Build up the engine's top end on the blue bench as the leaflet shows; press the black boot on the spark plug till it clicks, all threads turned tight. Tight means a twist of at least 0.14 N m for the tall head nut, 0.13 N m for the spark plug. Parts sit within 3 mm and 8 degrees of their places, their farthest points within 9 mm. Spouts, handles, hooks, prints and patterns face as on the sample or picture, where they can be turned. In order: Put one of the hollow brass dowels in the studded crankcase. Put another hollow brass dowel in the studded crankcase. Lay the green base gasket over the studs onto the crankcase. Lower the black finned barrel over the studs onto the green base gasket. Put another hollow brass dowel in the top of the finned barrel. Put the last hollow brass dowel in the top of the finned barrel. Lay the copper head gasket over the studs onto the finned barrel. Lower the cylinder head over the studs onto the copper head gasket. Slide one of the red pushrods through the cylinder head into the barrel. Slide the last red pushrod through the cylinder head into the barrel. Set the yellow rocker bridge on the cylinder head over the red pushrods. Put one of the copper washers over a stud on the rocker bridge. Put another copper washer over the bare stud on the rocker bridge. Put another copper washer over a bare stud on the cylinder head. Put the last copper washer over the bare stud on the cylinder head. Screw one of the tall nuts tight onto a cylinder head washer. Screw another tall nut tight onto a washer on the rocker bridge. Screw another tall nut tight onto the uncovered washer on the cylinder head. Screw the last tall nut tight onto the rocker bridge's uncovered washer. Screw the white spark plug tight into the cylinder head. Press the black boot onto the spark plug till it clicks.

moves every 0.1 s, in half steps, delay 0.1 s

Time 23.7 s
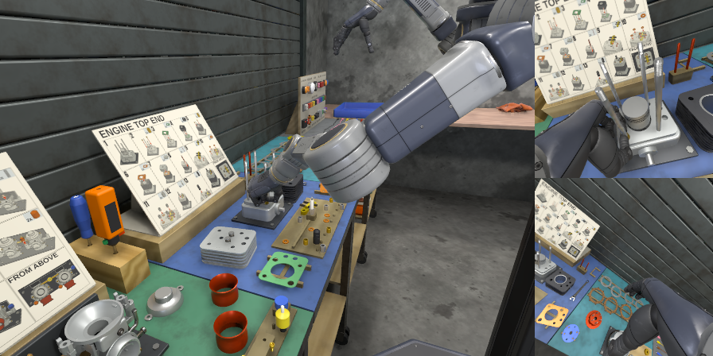C522 R575493530500600500409500541096t515488623i521606624m504606625r487607622l472604602e658492519 L496596449508594534597501476000t518464604i521446607m507455563r490459557l478459551e528531348

L504538500r500498499
L504544500
L503550499
hold
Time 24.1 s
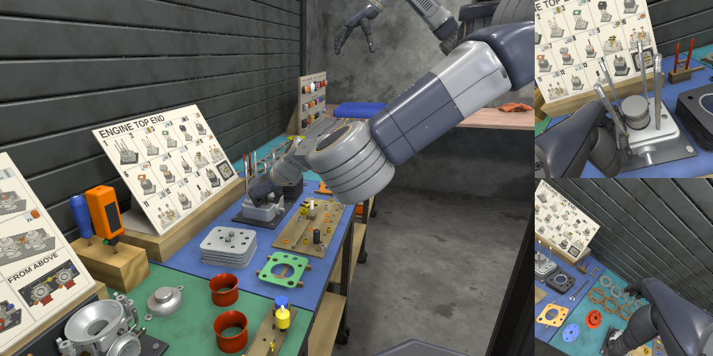C522 R576492530500600500409500541096t515488623i521606624m504606625r487607622l472604602e658492519 L496597449507593535597502476000t518464603i522444605m507455563r490457556l478458551e528532349

hold
L503548499
hold
L503544499t501495500i499508499
L503524499t500498500i499503500e498498508
L503504499t500501500i500500501e493490505
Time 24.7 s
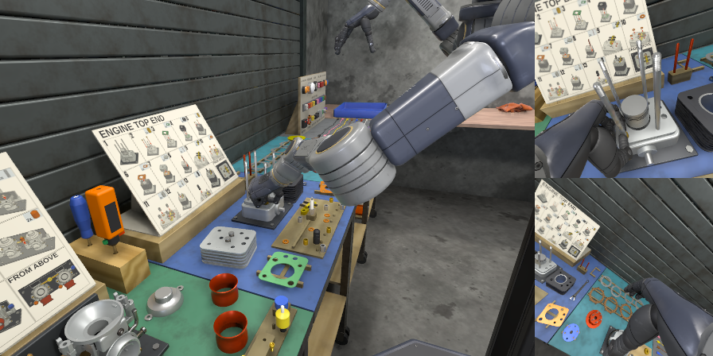C522 R576493530500600500409500541096t515488623i521606624m504606625r487607622l472604602e658492519 L496597449507593535597502476000t518464602i522444605m507455563r490457556l478458551e529532349

L503500499t500503500i500498500
L503500499t501504501
Li501497500
L504498497t501501500
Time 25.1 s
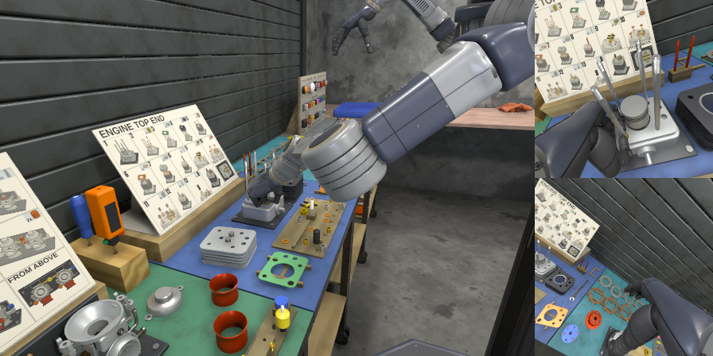C522 R574493531500600499409500541096t515488623i521606624m504606625r487607622l472604602e658492519 L496597449509594533597500476002t517466602i521443605m507455563r490457556l478458551e528531349

Lt500499499
Lt500499500i500498501m500501502r500501502l500501501
R499500497
Li499497502
